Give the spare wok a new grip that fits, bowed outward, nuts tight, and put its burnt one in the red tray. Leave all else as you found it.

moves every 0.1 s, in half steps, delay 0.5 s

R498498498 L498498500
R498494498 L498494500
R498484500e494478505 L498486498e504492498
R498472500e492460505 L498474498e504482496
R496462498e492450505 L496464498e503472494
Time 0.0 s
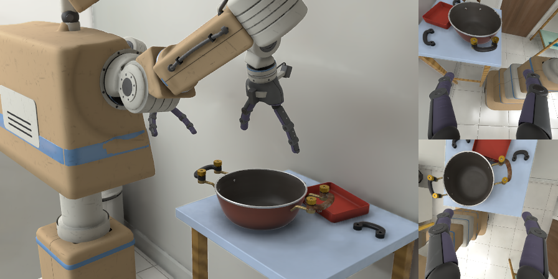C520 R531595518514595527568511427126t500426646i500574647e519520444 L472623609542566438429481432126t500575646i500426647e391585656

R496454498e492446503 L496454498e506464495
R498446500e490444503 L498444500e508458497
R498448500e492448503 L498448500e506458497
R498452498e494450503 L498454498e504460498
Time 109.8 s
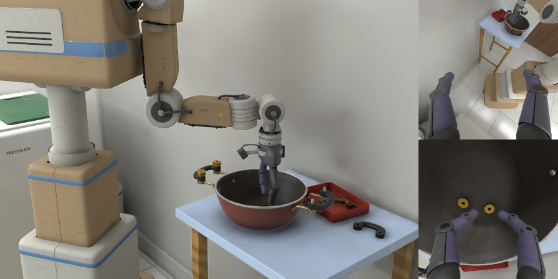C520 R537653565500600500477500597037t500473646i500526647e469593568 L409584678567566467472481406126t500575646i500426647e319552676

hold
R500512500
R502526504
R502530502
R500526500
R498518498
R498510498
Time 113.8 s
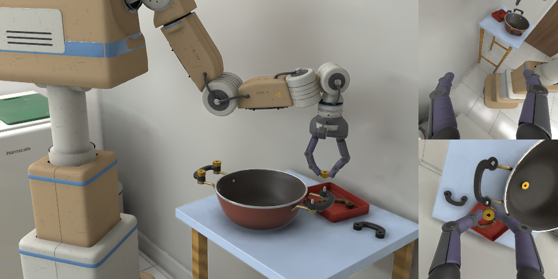C520 R571629547500600500410500543017t500483645i500517646e507583563 L410584678567566467472481406126t500575646i500426647e319552676

hold
R493508491
R492518483
R493520487
R496514496
R496508500
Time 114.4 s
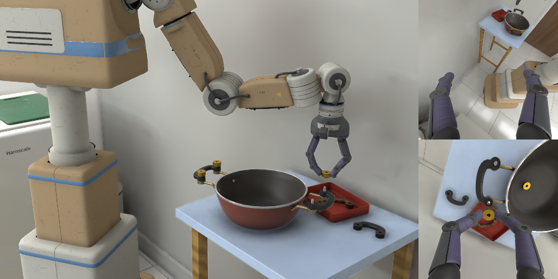C520 R571629547500600500410500543017t500483645i500517646e507583563 L410584678567566467472481406126t500575646i500426647e319552676

R498504498
R498504498
R498502498
R498502498
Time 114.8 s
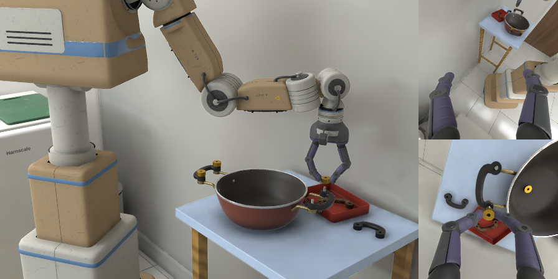C520 R570633545500600500410500543017t500483645i500517646e506584561 L410584678567566467472481406126t500575646i500426647e319552676

R498502498
hold
hold
hold
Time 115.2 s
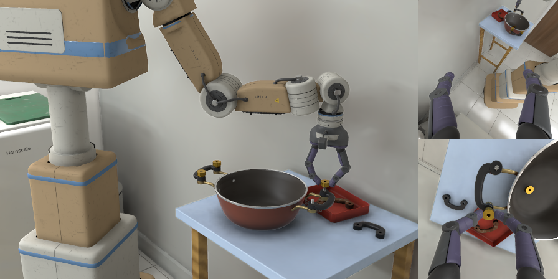C520 R570635545500600500410500543017t500483645i500517646e505584561 L410584678567566467472481406126t500575646i500426647e319552676

R498500500
R498504500
R498506498
R496502498500506500500
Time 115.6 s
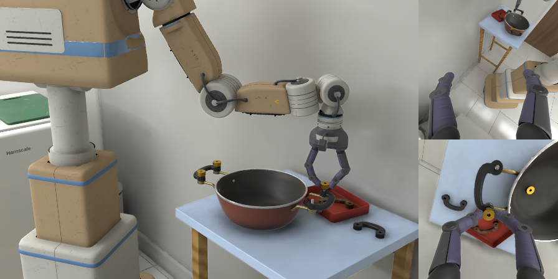C520 R570636545500600500410500543017t500484645i500517646e505584560 L410584678567566467472481406126t500575646i500426647e319552676

R498498498500544500500
R498498498500586500500
R498498498500604500500
R496498498500606500500
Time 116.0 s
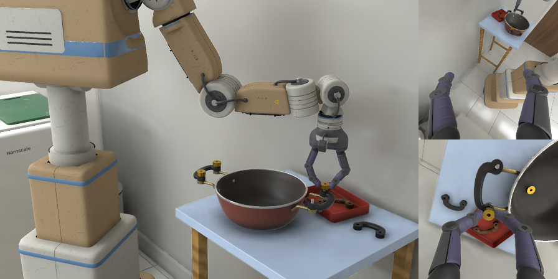C520 R570637545500600500410500543017t500484645i500517646e505584560 L410584678567566467472481406126t500575646i500426647e319552676

R496498498500606500500
R498498498500608500500
R498498498500606500500
R496498498500608500500
